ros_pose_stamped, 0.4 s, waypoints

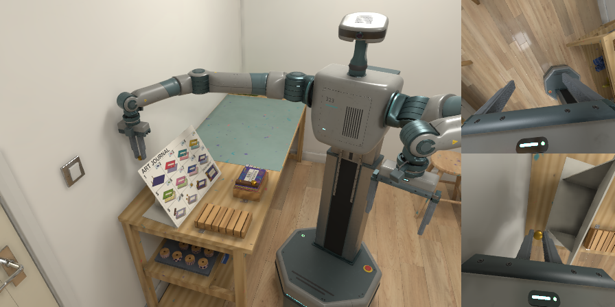R 603 -703 236, 1 0 -100, -34 94 0, 24. L 473 310 349, 0 0 -100, 0 -100 0, 128. Base. Camera 1254 397 1013, -63 -55 -55, -64 77 -4
right_pose: {position: {x: 0.6033, y: -0.7027, z: 0.2362}, orientation: {x: -0.174, y: 0.985, z: 0.000, w: 0.003}}
right_gripper: {position: 0.0242}
left_pose: {position: {x: 0.4727, y: 0.3100, z: 0.3495}, orientation: {x: 1.000, y: 0.000, z: -0.001, w: 0.000}}
left_gripper: {position: 0.1280}
base: {forward: 0.0000, left: 0.0000, turn_left: 0.000}

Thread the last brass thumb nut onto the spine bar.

right_pose: {position: {x: 0.5881, y: -0.6586, z: 0.3123}, orientation: {x: -0.224, y: 0.975, z: -0.001, w: 0.001}}
right_gripper: {position: 0.0162}
left_pose: {position: {x: 0.4727, y: 0.3101, z: 0.3495}, orientation: {x: 1.000, y: 0.000, z: -0.002, w: 0.001}}
base: {forward: -0.0001, left: 0.0000, turn_left: 0.000}
